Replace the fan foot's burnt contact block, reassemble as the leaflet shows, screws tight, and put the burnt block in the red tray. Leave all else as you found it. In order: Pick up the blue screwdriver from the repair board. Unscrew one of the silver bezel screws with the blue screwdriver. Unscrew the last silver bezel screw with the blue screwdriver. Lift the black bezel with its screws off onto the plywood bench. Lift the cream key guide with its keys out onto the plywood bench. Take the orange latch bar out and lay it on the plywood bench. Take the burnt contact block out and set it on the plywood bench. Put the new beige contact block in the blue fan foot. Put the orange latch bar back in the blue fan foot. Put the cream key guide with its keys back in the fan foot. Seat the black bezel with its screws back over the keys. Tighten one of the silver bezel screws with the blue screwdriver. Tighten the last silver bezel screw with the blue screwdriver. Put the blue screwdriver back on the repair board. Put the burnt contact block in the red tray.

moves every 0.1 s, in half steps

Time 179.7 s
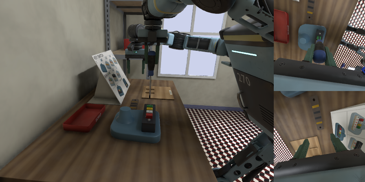C518 R502553478500600500400500509066e565511520 L518532423500600501599500490029e545477351

L500506498
hold
hold
L502514506
L502526510
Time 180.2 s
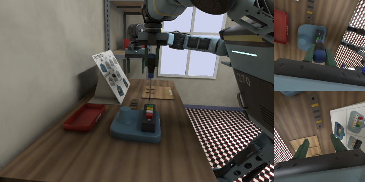C518 R502553478500600500400500509066e566511520 L518535424500600500599500490029e545478351

L502526508
L502520502
L500518500
R500500500 L500516500500508500500
L500510500500546500500
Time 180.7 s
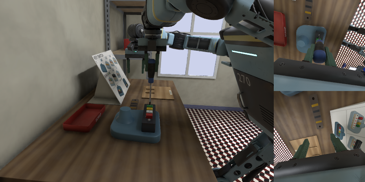C518 R502553478500600500400500509066e566511520 L519539424500600500599500483029e544480352

L502506500502586500500e492514496
L500506500502606500500
L502504500502612500500
L502504498502612500500e490520494
L500504498502612498500
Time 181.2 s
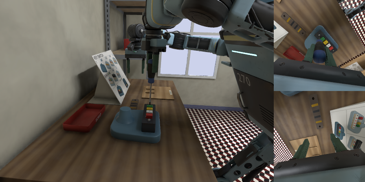C518 R502553478500600500400500509066e566511520 L519539424499600500540500408029e542485351

L500504498502612498500
L500504498500602498500e492522498
L500504498500564498500
L500504498500524500500
L502504498500506500500
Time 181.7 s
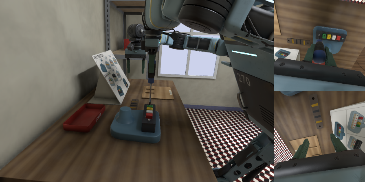C518 R502553478500600500400500509066e566511520 L519539424500600500482500402029e540489350

hold
L500504500
hold
L500496500
L498490500500492498500
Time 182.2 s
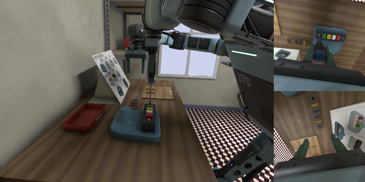C518 R502553478500600500400500509066e566511520 L519539424500600500482500402029e540489350

L498488502500454500500
L500494502498412500500e508480506
L502498502498394500500
L500500502500390500500e510476502
L498500502500390500500
